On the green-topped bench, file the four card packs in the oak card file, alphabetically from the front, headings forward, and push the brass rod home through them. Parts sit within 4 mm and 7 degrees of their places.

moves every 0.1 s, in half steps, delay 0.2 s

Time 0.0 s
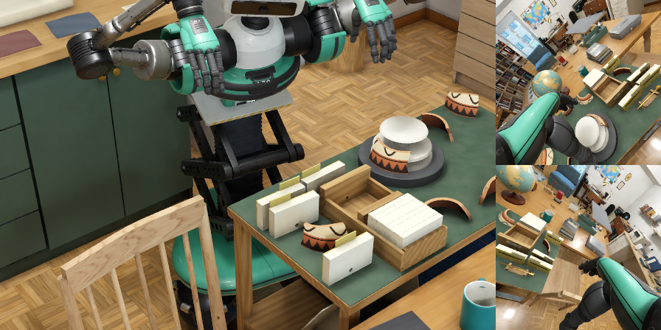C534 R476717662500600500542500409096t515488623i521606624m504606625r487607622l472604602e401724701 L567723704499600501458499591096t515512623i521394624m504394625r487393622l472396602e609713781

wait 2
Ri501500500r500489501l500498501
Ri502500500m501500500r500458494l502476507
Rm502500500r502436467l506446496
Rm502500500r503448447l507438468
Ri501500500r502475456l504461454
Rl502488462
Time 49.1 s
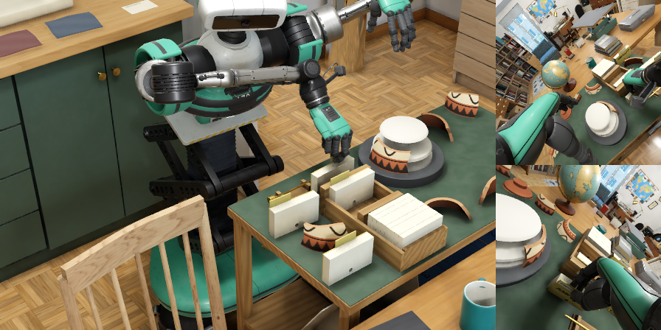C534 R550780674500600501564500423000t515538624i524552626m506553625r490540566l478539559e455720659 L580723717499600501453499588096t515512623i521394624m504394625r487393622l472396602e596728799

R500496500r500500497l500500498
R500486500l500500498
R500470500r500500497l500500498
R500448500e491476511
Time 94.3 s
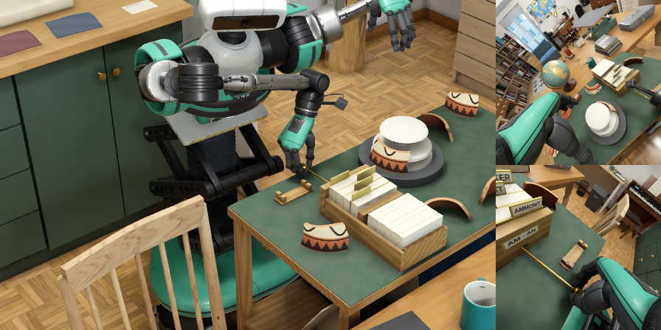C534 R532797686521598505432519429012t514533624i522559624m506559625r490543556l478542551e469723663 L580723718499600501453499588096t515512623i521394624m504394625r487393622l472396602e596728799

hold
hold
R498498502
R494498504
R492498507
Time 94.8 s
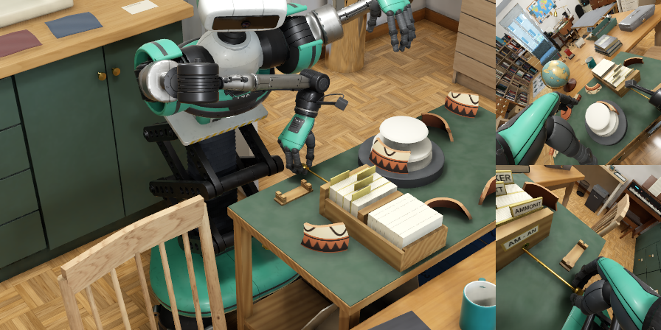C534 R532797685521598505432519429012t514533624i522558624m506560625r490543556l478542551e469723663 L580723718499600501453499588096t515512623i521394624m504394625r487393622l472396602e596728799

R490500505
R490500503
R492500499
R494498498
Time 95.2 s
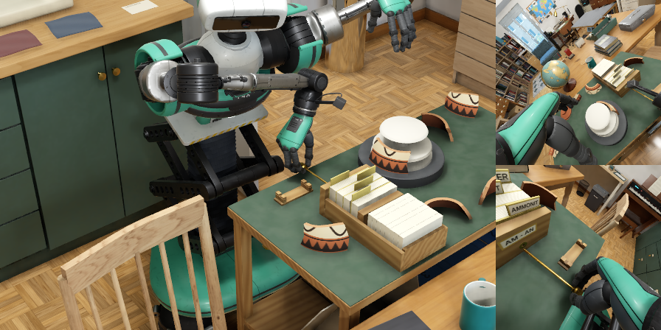C534 R531797686522597505432519429012t515533624i522559624m507559625r490543556l478542551e468722663 L580723717499600501453499588096t515512623i521394624m504394625r487393622l472396602e596728799

hold
hold
R500500500i500495499m499489494
hold
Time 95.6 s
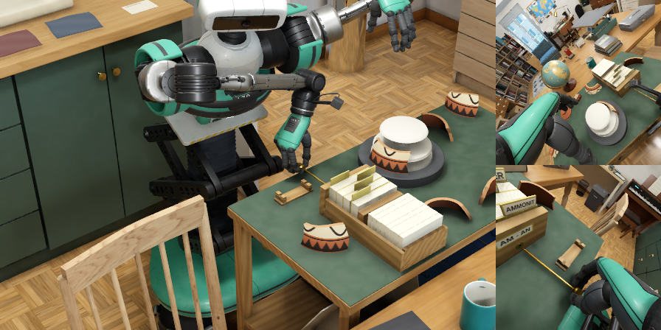C534 R530797686522597505432519430012t515533624i522559624m507559625r490543556l478542551e467722662 L580723717499600501453499588096t515512623i521394624m504394625r487393622l472396602e596728799

R500498500
R502492500
R502490500
R504492498
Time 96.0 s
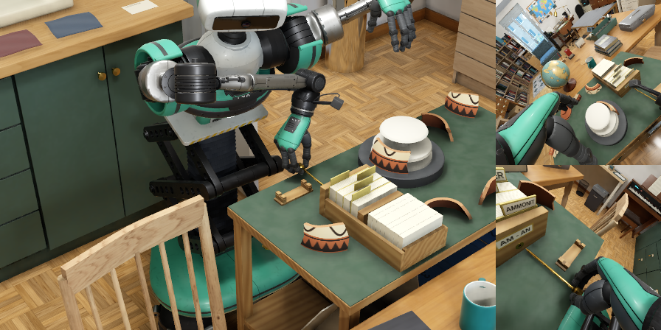C534 R530797686522597505432519430012t515533624i523559625m506559624r490543556l478542551e467722662 L580723717499600501453499588096t515512623i521394624m504394625r487393622l472396602e596728799

hold
hold
hold
R504492504
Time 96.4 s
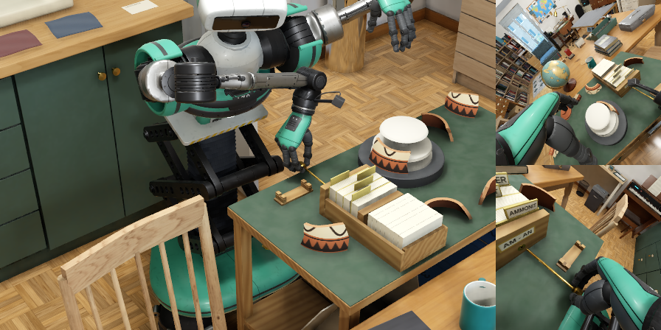C534 R530795686522597505432519429012t515533624i523559625m506559624r490543556l478542551e467722662 L580723717499600501453499588096t515512623i521394624m504394625r487393622l472396602e596728799

R509486507
R510488505
R506494500
R506498494
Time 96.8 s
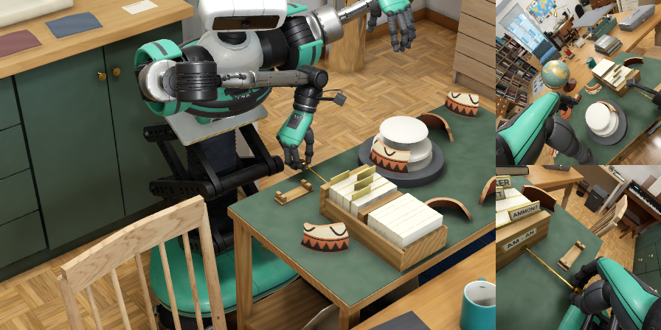C534 R532794686522597505432519430011t515533624i523559625m506559624r490543556l478542551e468722663 L580723717499600501453499588096t515512623i521394624m504394625r487393622l472396602e596728799

R503498492
R504500496
hold
hold
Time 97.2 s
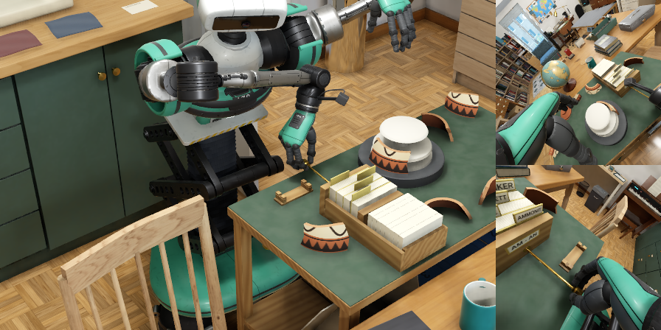C534 R533793685522597505432519430011t515533624i523559625m506559624r490543556l478542551e468722663 L580723717499600501453499588096t515512623i521394624m504394625r487393622l472396602e596728799

hold
R503502490498498498500
R511504479
R516504471498496498500i499494498
R518504469496496498500
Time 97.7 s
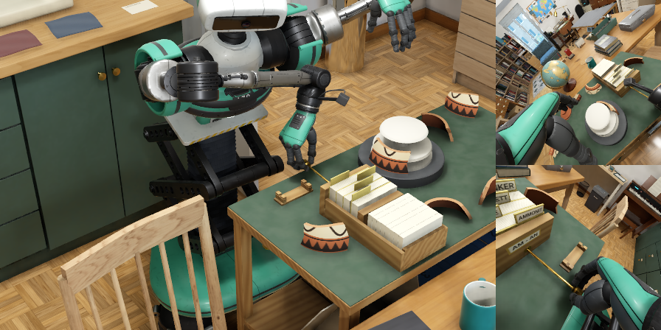C534 R533794685522597504432519429011t515533624i523559625m506559624r490543556l478542551e468722663 L580723717499600501453499588096t515512623i521394624m504394625r487393622l472396602e596728799

R523504464
R529502462
R533498458500500498500
R535498457
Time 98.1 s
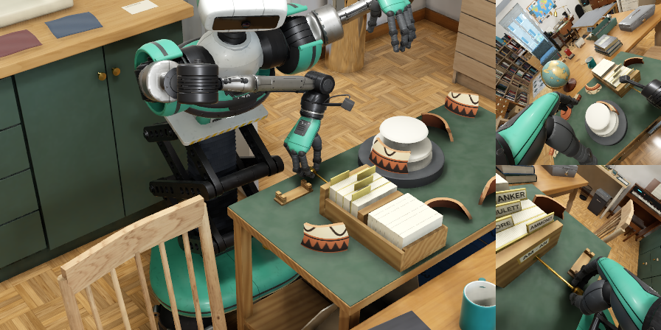C534 R537795678523597503434518427011t515533624i523559625m506559624r490543556l478542551e469723663 L580723717499600501453499588096t515512623i521394624m504394625r487393622l472396602e596728799

R535500457e517506507
R533500460e517506507
R531498462e515504507
R526498468
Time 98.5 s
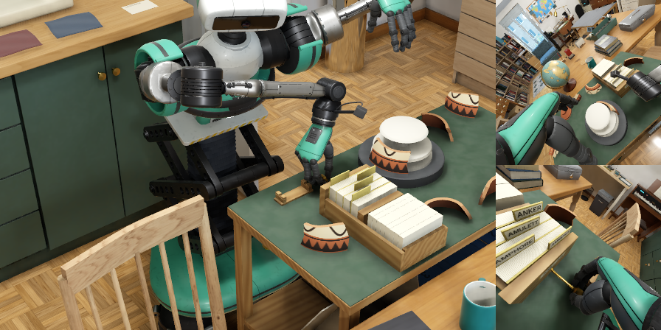C534 R544795670523597503434518427011t515533624i523559625m506559624r490543556l478542551e471725663 L580723717499600501453499588096t515512623i521394624m504394625r487393622l472396602e596728799

R515498481
hold
hold
hold
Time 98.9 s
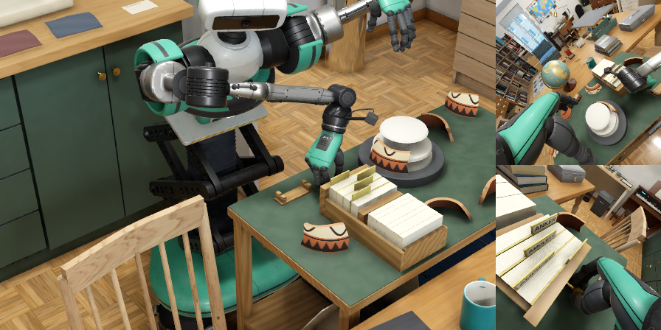C534 R549795663523597503434518427011t515533624i523559625m506559624r490543556l478542551e473726664 L580723717499600501453499588096t515512623i521394624m504394625r487393622l472396602e596728799

hold
R500498500
Rt500509498i499497499m500495498
Rt501500500i500499500m500499500
Rt500499500i500501500m500501500
Rt500499500i500502500m500502500
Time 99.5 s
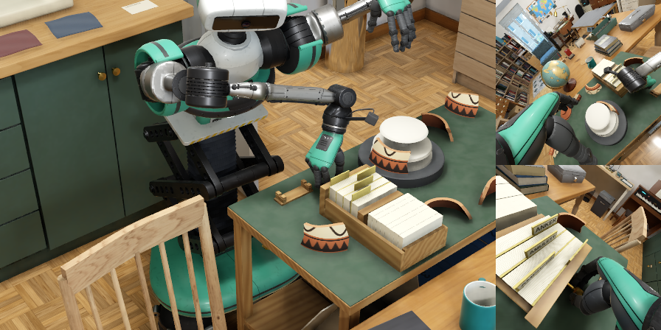C534 R549795663524597503434518427012t515532624i523559625m506559624r490543556l478542551e473726664 L580723717499600501453499588096t515512623i521394624m504394625r487393622l472396602e596728799

Rt500498500i500502500m500502500
Rt500498500i500503500m500503500
Rt499492500i500508500m500508500r500500503l500499503
Ri500508500r500499504
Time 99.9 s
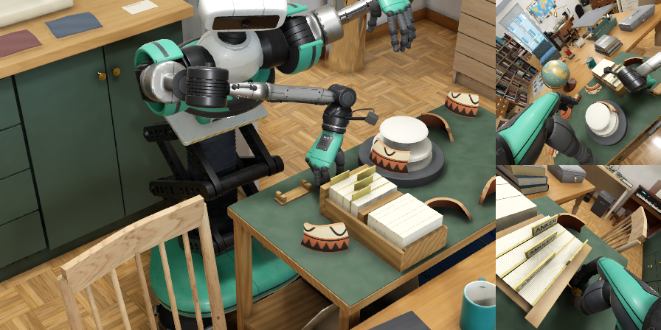C534 R549795663524597503434518427017t516530625i523561625m506562625r490543556l478542551e473726664 L580723717499600501453499588096t515512623i521394624m504394625r487393622l472396602e596728799

Rm500506500r500497504l501498506
Rr500498505
Rr500499505l500500503
Ri500501500l500500502
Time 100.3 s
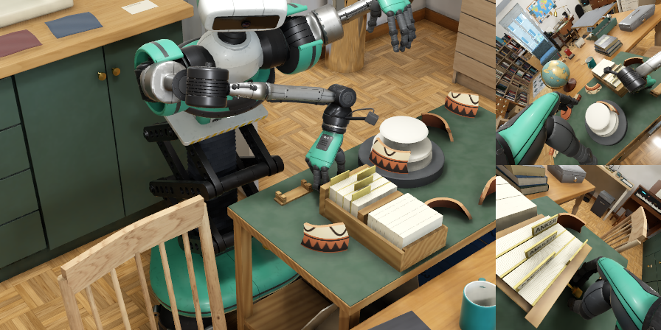C534 R549795663524597503434518427032t515523625i523569625m506570625r490541560l478540556e473726664 L580723717499600501453499588096t515512623i521394624m504394625r487393622l472396602e596728799

R496500504l500500502
R491500511500502500500r500500502
R483498519502506502500
R478496526504510502500
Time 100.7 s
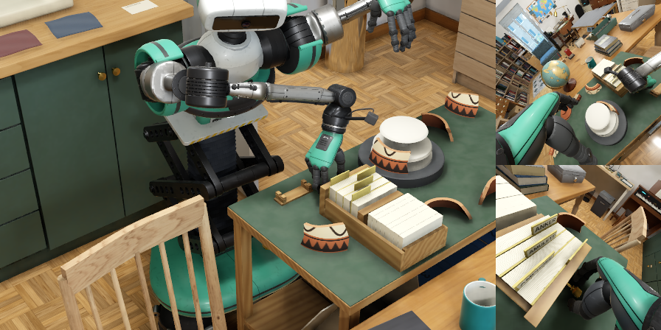C534 R549795663524597503434518427033t515523625i523570625m506570625r490540565l478539559e473726664 L580723717499600501453499588096t515512623i521394624m504394625r487393622l472396602e596728799

R478494530504510502500
R484494531504512502500
R500496532504512502500
R516498529504512502500
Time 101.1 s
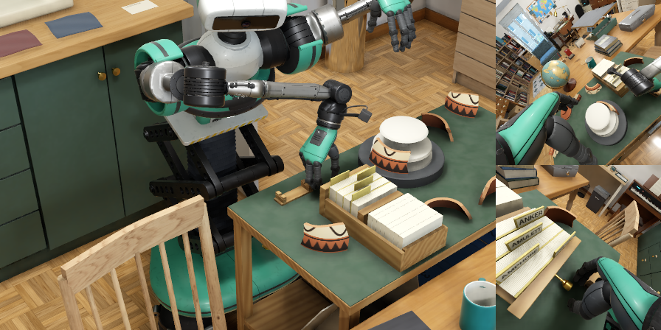C534 R545794669523597504429519432033t515523625i523570625m506570625r490540566l478539559e472725664 L580723717499600501453499588096t515512623i521394624m504394625r487393622l472396602e596728799

R523500518504510502500
R522500502502508500500
R519500489
R517498481
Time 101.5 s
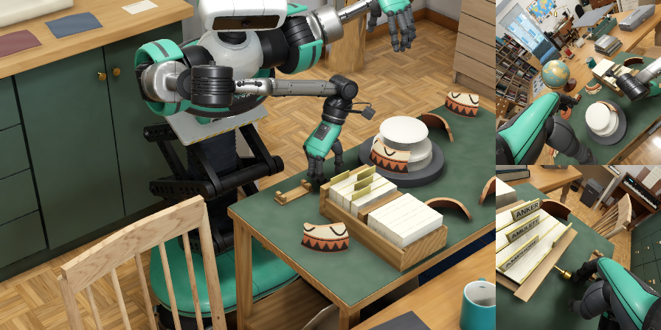C534 R548794673522597504424520438033t515523625i523570625m506570625r490540566l478539559e476726666 L580723718499600501453499588096t515512623i521394624m504394625r487393622l472396602e596728799

R515498481
R515500481500500500500
R513500483
R509500487
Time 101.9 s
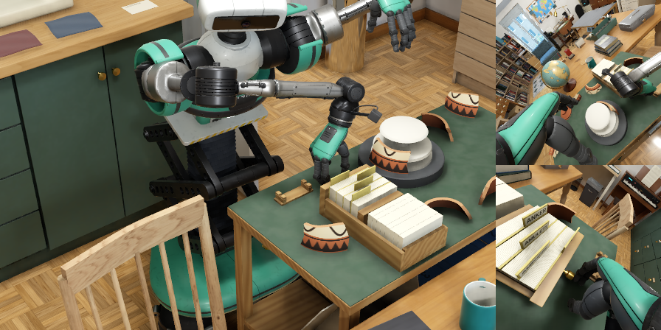C534 R551794670523597504423521439033t515523625i523570625m506570625r490540566l478539559e478727667 L580723717499600501453499588096t515512623i521394624m504394625r487393622l472396602e596728799

R506498494
Ri501500501
hold
R502500498
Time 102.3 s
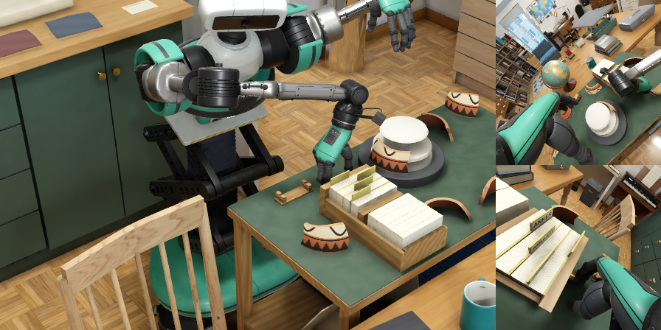C534 R553794668523597504423520439033t515523625i523570625m506570625r490540566l478539559e480728667 L580723718499600501453499588096t515512623i521394624m504394625r487393622l472396602e596728799

hold
hold
R487490515t500498500i502502500m500502501
R472478534t500493499i502509499m500508500
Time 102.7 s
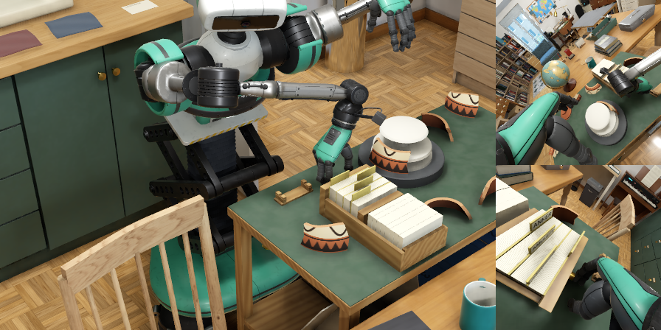C534 R553794668523597504423520439033t515523625i523570626m506570625r490540566l478539559e480728668 L580723718499600501453499588096t515512623i521394624m504394625r487393622l472396602e596728799

R461450547t500487500i501515499m500513500
R460424551t500484500i499517500m500517500
R459408549i499511500e469436516
R463410547e470430526
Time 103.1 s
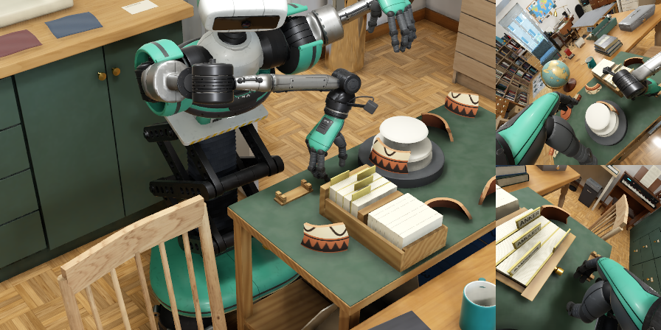C534 R547787674523597504423521439052t515514624i525581625m506580625r490540566l478539559e476725667 L580723717499600501453499588096t515512623i521394624m504394625r487393622l472396602e596728799

R471426536e476446522
R480446526e483468513
R491470513
R496490504
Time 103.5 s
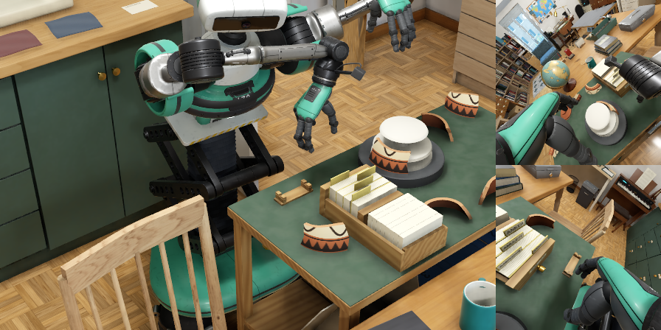C534 R541771683523597504423521439070t514505624i524589625m506589625r490540566l478539559e470713670 L580723718499600501453499588096t515512623i521394624m504394625r487393622l472396602e596728798

hold
hold
hold
hold
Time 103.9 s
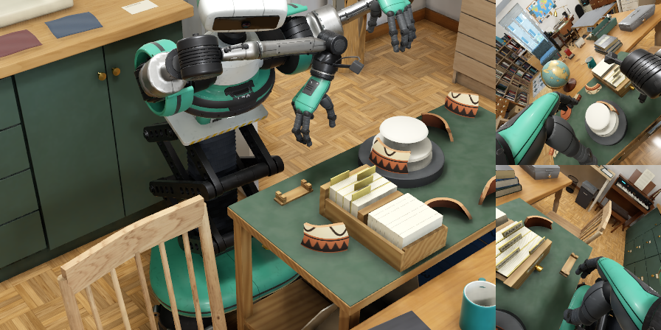C534 R540769684523597504423521439070t514505624i524589625m506589625r490540566l478539559e469711671 L580723717499600501453499588096t515512623i521394624m504394625r487393622l472396602e596728799

hold
hold
hold
hold
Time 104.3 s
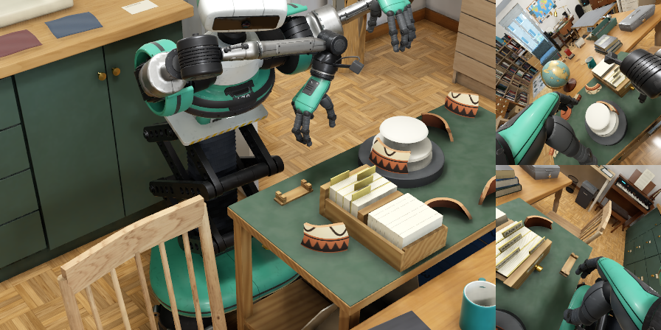C534 R540769684523597504423521439070t514505624i524589625m506589625r490540566l478539559e470711671 L580723717499600501453499588096t515512623i521394624m504394625r487393622l472396602e596728799

hold
hold
hold
hold
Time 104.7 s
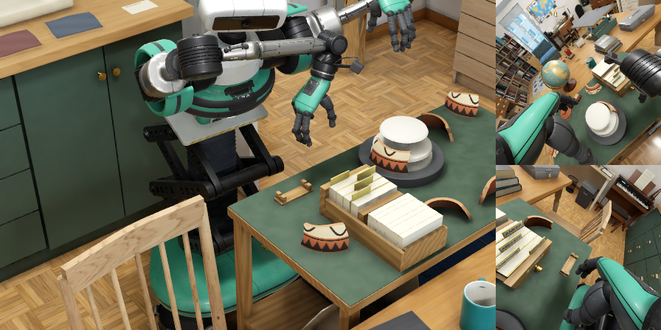C534 R540769684523597504423521439070t514505624i524589625m506589625r490540566l478539559e470711671 L580723717499600501453499588096t515512623i521394624m504394625r487393622l472396602e596728799

done
